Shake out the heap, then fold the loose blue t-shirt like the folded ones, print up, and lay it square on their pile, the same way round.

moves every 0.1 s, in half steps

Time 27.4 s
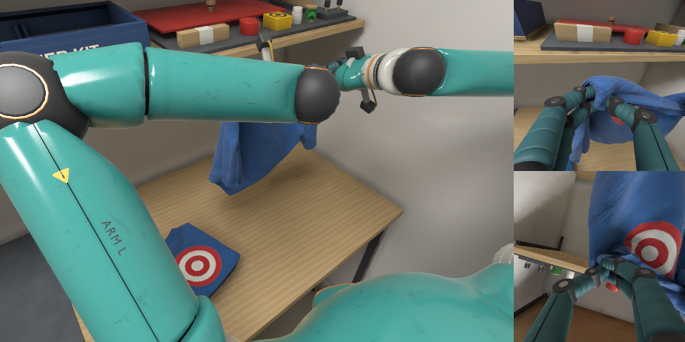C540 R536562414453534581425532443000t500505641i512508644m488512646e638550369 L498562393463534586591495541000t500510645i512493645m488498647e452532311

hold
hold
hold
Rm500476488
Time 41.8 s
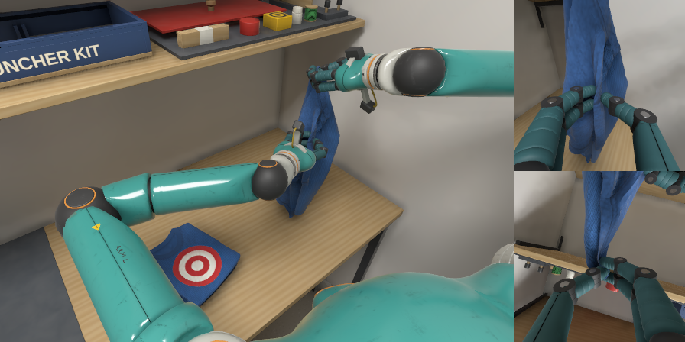C540 R537562414453534581425532443000t500506641i512508644m488509645e638550369 L537603405548521585587500451004t500510645i512488646m488488646e437592332

Lt500495500i500504500m500504500
Lt500495500i500505500m500505500
Lt500495500i500505500m500505500
Lt500494500i500505500m500505500
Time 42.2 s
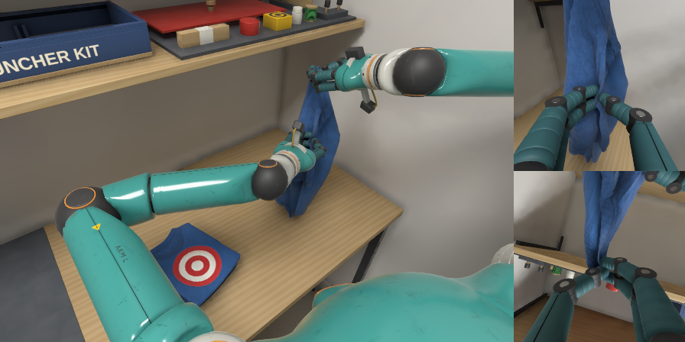C540 R537562414453534581425532443000t500506641i512508644m488509645e638550369 L537603405548521585587500451000t500506647i512491647m488491647e437592332

Lt500498499i500506499m500506499
Li500507499m500507499
Li500508499m500508499
Lt500488495i500508496m500508496
Lt500476487i500516491m500516491
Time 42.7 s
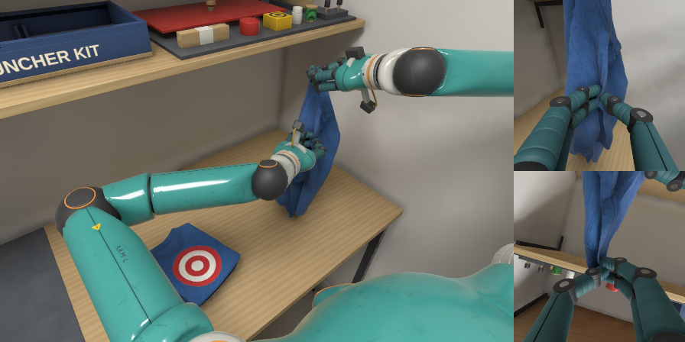C540 R537562414453534581425532443000t500506641i512508644m488509645e638550369 L537603405548521585587500451000t500508647i512495648m488495648e437592332

Lt500466478i500524485m500524485
Lt500466477i500525485m500526485
hold
L500500502m500526485
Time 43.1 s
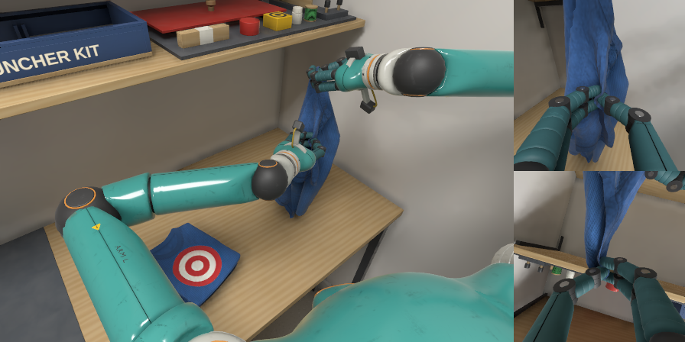C540 R537562414453534581425532443000t500506641i512508644m488509645e638550369 L537603405548521585587500451000t500505646i512495647m488494647e437592332

hold
L500500502
L500500502
L500500502
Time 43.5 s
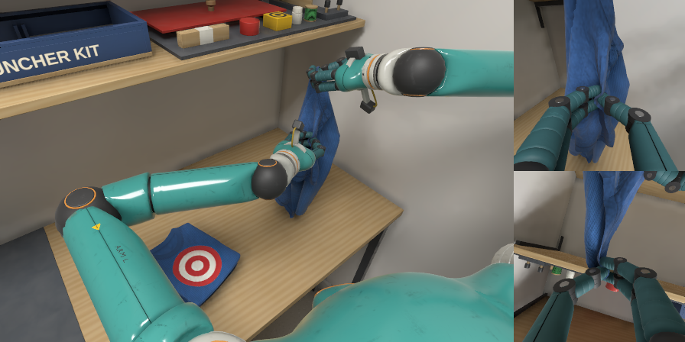C540 R537562414453534581425532443000t500506641i512508644m488509645e638550369 L537603406548521585587500451000t500505646i512495647m488494647e437592332

L502500502
L502500502
L500500502
hold
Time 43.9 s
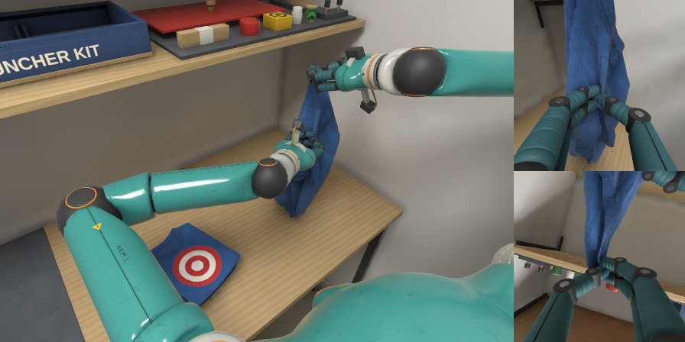C540 R537562414453534581425532443000t500506641i512508644m488509645e638550369 L537603406548521585587500451000t500505646i512495647m488494647e437592333

hold
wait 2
L489496492500496498500
L474490484500492498500
L459482475500488500500
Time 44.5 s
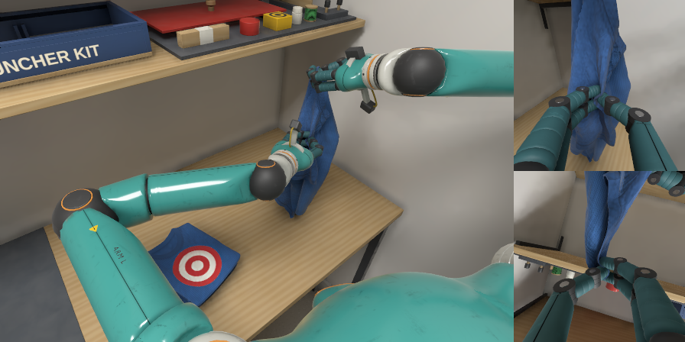C540 R537562414453534581425532443000t500506641i512508644m488509645e638550369 L534602405546521586588500453000t500505646i512495647m488494647e436592331

L452476470500486500500e474472472
L450470472500484500500
L451466474500482500500
L453462476500480500500
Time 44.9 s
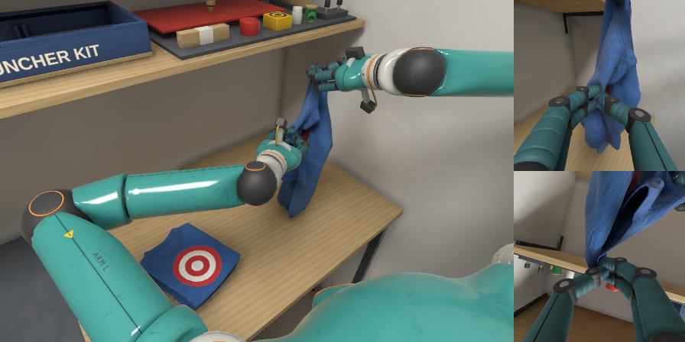C540 R536562414453534581425532443000t500506641i512508644m488509645e638550369 L524596399536521591593500464000t500505646i512495647m488494647e430586325

L455460479500478502500
L456454483498476500500
L458450485498474500500
L459448487498474500500e506452491
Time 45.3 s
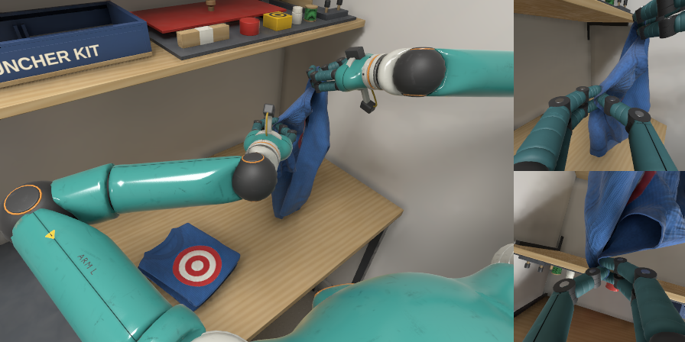C540 R536562414453534581425532443000t500506641i512508644m488509645e638550369 L513586395519522596598500481000t500504646i512495647m488494647e429578322

L463446490498474500500e507450493
L469442491498474500500
L475444492498472502500
L479436491500472502500
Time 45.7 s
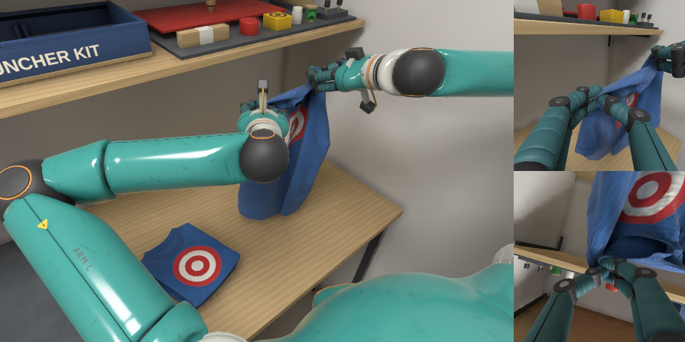C540 R536562413453534581425532443000t500506641i512508644m488509645e638550369 L506574393500523597600500500000t500505646i512496646m488494647e433568322

L483438491498472500500
L489448494498478498500
R502500502500500500500 L492460497500484500500
L494478497500490500500
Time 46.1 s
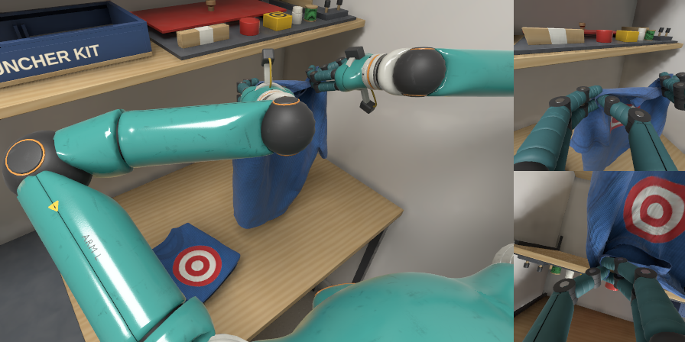C540 R536562413452534581425532442000t500506641i512509644m488509645e638550369 L503563392484525596599500516000t500505646i512496646m488494647e439560324

hold
L496498499
hold
hold
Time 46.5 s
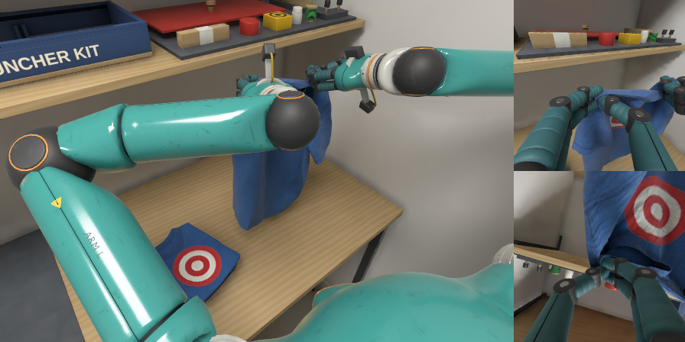C540 R536562413452534581425532442000t500506641i512509644m488509645e638550369 L503562392482525595598500518000t500505646i512497646m488494647e440559325

hold
hold
hold
hold
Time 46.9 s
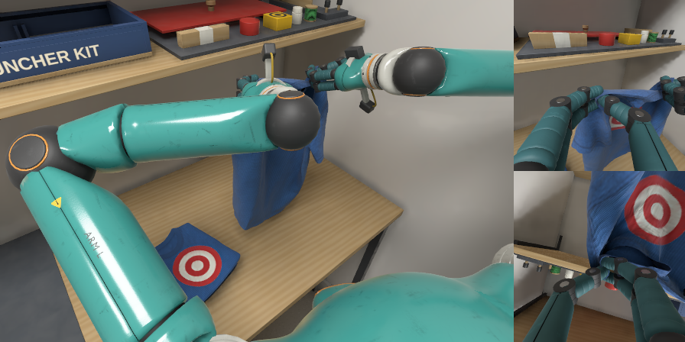C540 R536562413452534581425532442000t500506641i512509644m488509645e638550369 L503562392482525595598500518000t500505646i512498646m488494647e440559325

hold
hold
hold
hold
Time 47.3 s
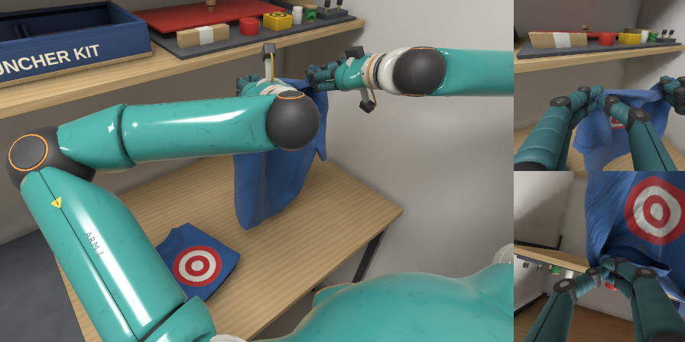C540 R536562413452534581425532442000t500506641i512509644m488509645e638550369 L503562392482525595598500518000t500505646i512498646m488494647e440559325

hold
hold
hold
hold
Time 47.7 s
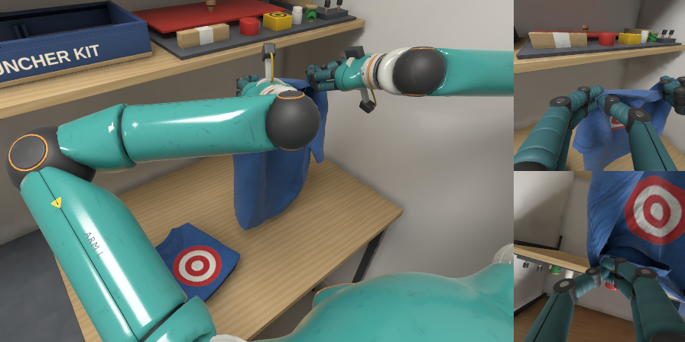C540 R536562413452534581425532442000t500506641i512509644m488509645e638550369 L503562392482525595598500518000t500505646i512498646m488494647e440559325

hold
hold
hold
hold
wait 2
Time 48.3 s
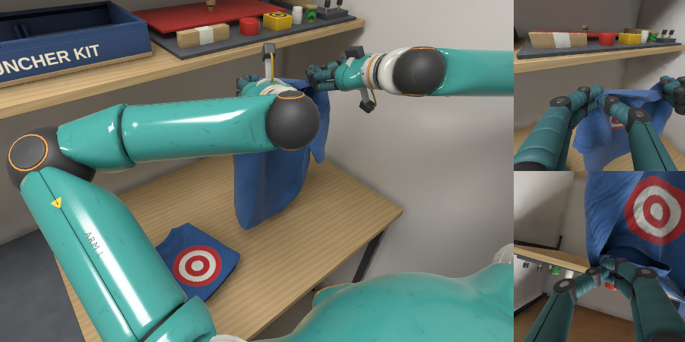C540 R536562413452534581425532442000t500506641i512509644m488509645e638550369 L503562392482525595598500518000t500505646i512498646m488494647e440559325

hold
hold
hold
hold
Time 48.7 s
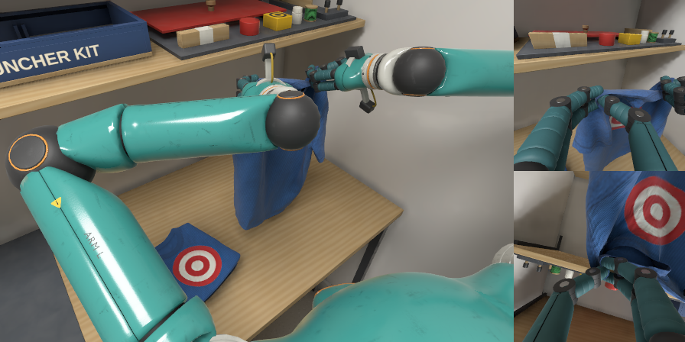C540 R536562413452534581425532442000t500506641i512509644m488509645e638550369 L503562392482525595598500518000t500505646i512498646m488494647e440559325

hold
hold
hold
hold
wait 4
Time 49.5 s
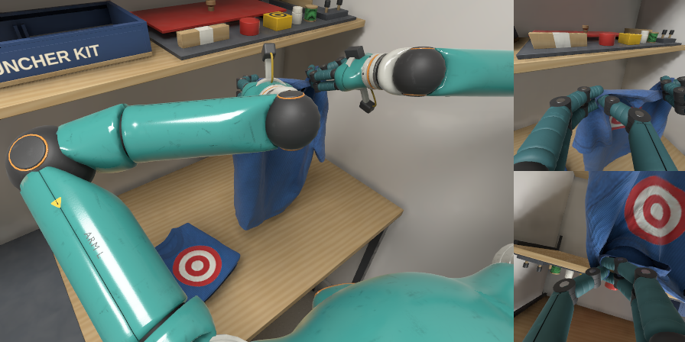C540 R536562413452534581425532442000t500506641i512509644m488509645e638550369 L503562392482525595598500518000t500505646i512498646m488494647e440559325

hold
hold
hold
hold
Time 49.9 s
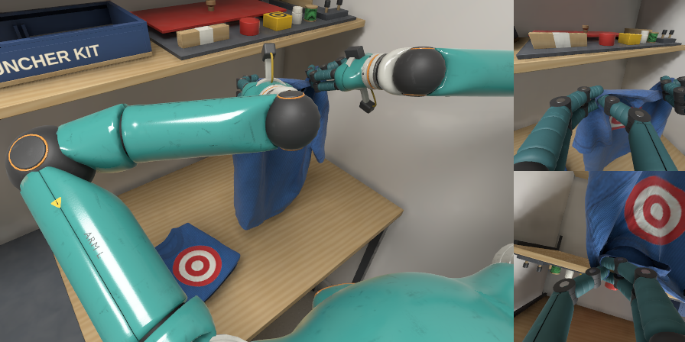C540 R536562413452534581425532442000t500506641i512509644m488509645e638550369 L503562392482525595598500518000t500505646i512498646m488494647e440559325

L498500500
Rt500515488i500486493m500483491 L502500502
Rt500493499i500502499m500499498 L505500505
Rt500470504i500518502m500517501
